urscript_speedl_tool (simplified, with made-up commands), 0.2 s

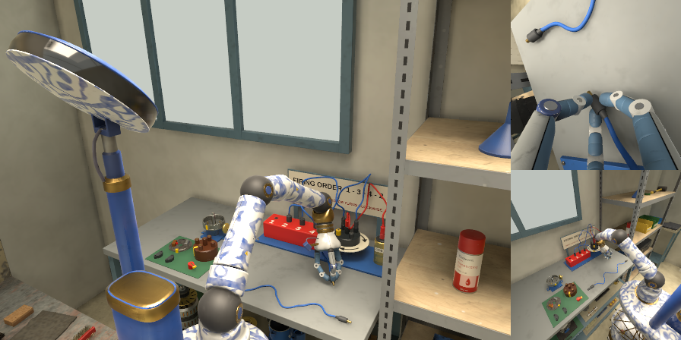R 213 845 1170, 7 89 -45, -9 46 88, 13, tips 0 -14 146, 13 7 146, -13 7 146. Base. Camera 879, -2 36 93, 100 5 0

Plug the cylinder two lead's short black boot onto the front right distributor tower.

speedl(in_tool([-0.016, -0.048, -0.120, -0.45, -0.17, 0.36]), a=5)
rq_move(254)
set_thumb([0.000, 0.000, 0.000])
set_index([0.000, 0.000, 0.000])
set_middle([0.000, 0.000, 0.000])
set_base([0.000, 0.000, 0.00])
